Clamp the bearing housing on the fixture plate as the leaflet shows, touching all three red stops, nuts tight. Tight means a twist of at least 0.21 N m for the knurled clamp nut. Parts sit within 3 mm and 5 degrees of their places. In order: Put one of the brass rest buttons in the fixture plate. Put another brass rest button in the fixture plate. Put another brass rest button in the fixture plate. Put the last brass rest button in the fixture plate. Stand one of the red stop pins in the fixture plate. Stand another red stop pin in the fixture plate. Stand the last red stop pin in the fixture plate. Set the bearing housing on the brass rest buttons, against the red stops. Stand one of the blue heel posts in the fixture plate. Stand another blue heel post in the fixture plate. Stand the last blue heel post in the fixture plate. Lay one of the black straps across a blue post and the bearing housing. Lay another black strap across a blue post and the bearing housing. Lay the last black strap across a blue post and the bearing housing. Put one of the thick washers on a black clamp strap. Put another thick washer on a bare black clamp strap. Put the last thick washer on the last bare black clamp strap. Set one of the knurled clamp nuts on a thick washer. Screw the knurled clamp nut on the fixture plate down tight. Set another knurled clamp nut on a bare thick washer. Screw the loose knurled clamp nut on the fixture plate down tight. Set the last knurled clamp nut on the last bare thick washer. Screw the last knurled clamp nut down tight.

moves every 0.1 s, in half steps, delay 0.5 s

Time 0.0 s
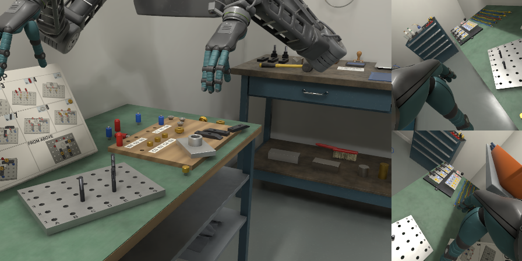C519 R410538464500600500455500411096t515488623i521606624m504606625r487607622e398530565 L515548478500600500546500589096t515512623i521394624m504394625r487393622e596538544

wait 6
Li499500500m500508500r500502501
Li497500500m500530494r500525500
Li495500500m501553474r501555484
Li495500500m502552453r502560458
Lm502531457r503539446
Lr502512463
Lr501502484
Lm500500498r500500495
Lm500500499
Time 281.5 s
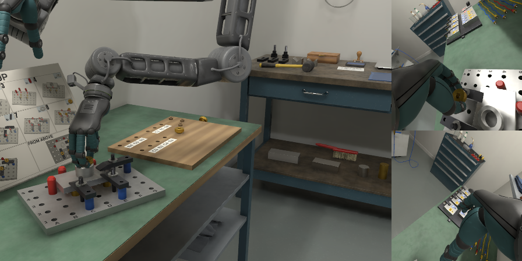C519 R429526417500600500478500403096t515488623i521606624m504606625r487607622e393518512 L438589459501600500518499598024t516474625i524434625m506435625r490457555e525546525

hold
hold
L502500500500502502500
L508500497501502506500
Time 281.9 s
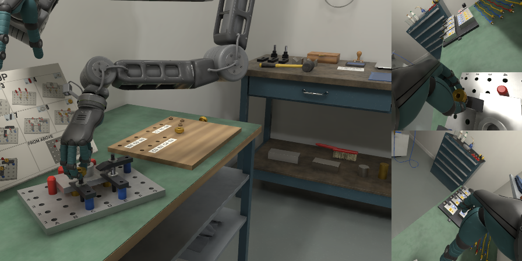C519 R429526417500600500478500403096t515488623i521606624m504606625r487607622e393518512 L436593455501600500520500598024t515474625i524434625m506435625r490457555e523545523

L510502497503500506500
L506506497502500504500
L500508498
L500510500
L500510500
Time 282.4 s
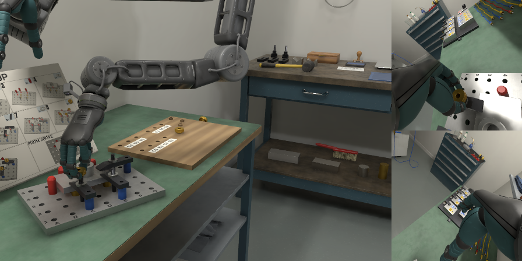C519 R429526417500600500478500403096t515488623i521606624m504606625r487607622e393518512 L436593455499600500521500598024t515474625i524434625m506435625r490457555e523545523

L500510500
L500508500
hold
L500500500
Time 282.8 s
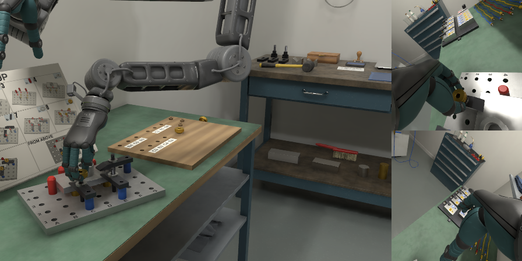C519 R429526417500600500478500403096t515488623i521606624m504606625r487607622e393518512 L437594455497600501521500598024t515474625i524434625m506435625r490457555e525546523

hold
hold
hold
hold
hold
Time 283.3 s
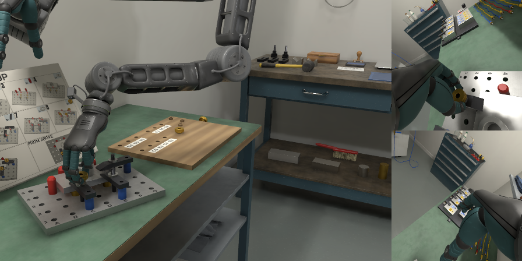C519 R429526417500600500478500403096t515488623i521606624m504606625r487607622e393518512 L437596455497600501521500598024t515474625i524434625m506435625r490457555e525546523

L500500502498502496500t502487496i499508498m500505498
L498500502497510494500t501494498i500503499m500502499
L498500500500548496500t500501500i500499500m500499500
L500500498502588498500
L502498498500606500500e580470418
L500498498500606502500m500501500
L502498498502600502500i500501500
L501498496502596502500
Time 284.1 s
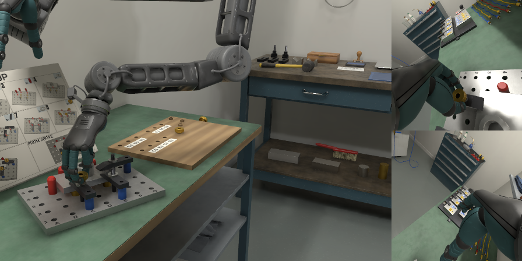C519 R429526417500600500478500402096t515488623i521606624m504606625r487607622e393518512 L437596455500600500527500596025t516474624i524433625m506434625r490457555e525546523

L501498496502592502500i500502500
L500498498502592500500
L500498502502592500500i499503499
L500500502504598500500i499504499e431456450
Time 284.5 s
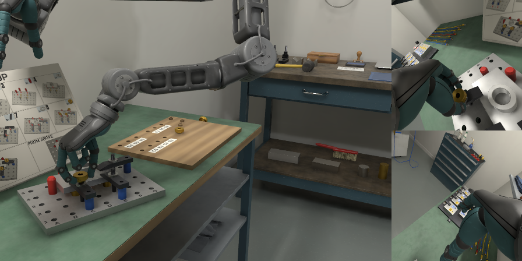C519 R429526417500600500478500403096t515488623i521606624m504606625r487607622e393518512 L437596455500600499585500552028t516476625i524432626m506434625r490457555e539540508

L500500502504604500500t500503500i499502499m500498500
L502498500502578500500t500505500i500497499m500493500r500502504
Lm501492500r500503506
L506500499500474498500i500497499m500495500r500503507
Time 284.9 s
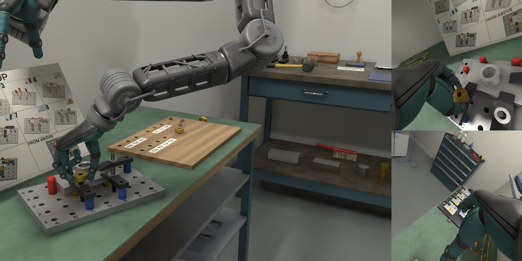C519 R429526417500600500478500403096t515488623i521606624m504606625r487607622e393518512 L437596455500600499599500488027t515475625i524431626m506434625r490457555e539530492

L502500500500424498500r500501506
L502502500500404500500i500499500m500501500r500500505
L500502502498406502500t500499500e571534538
L498500500498410502500i500500501
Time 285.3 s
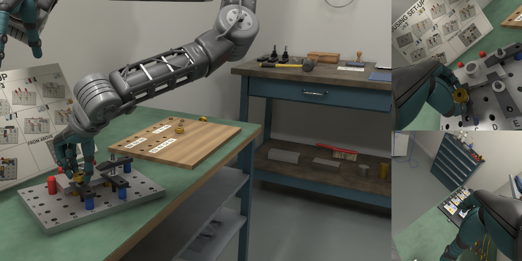C519 R429526417500600500478500403096t515488623i521606624m504606625r487607622e393518512 L437596455499600500575501434036t515479625i524428625m506428625r490459559e523521484

L499500504500410500500
L498500502500412500500
L496502502498410500500i500501500
L498502502498402500500
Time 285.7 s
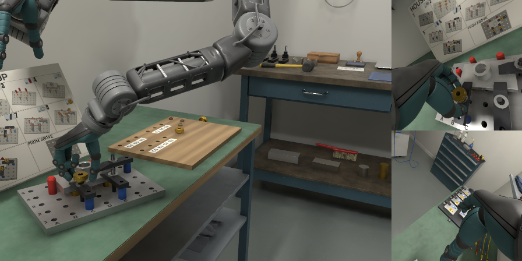C519 R429526417500600500478500402096t515488623i521606624m504606625r487607622e393518512 L438596455500600500598500479038t515480625i524427625m506427625r490460565e535526488

L499502504498396500500t500494500i500506500m500505500
L498502502498390500500
L498500502498400498500i500505500m500505500
L498500502500440498500t500496499i500501499m500501499
